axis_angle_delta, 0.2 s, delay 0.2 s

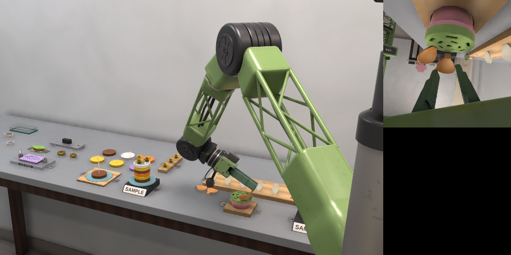R 783 20 84, -48 -75 -47, 88 -35 -33, 37. Base. Camera -390 433 695, 93 -16 -32, -17 -99 2

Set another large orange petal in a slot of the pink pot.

position: 0.0 0.1 -0.2; rotation: 0.69 0.40 -0.60 0.3; gripper: 3.6
base: 0.0 0.0 0.0
